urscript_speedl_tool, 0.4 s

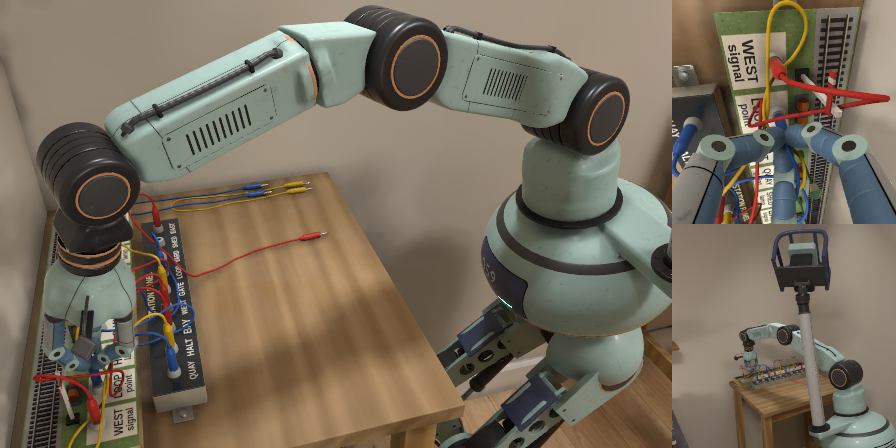R -278 526 518, -21 98 5, -94 -21 28, 0, tips 0 -7 145, 8 4 145, -7 4 145. Base. Camera 612, 0 55 83, 100 0 0

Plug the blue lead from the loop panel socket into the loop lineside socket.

speedl(in_tool([0.001, -0.006, 0.031, 0.00, 0.00, 0.00]), a=5)
rq_move(255)
set_thumb([0.000, 0.000, 0.000])
set_index([0.000, 0.000, 0.000])
set_middle([0.000, 0.000, 0.000])
set_base([0.000, 0.000, 0.000])
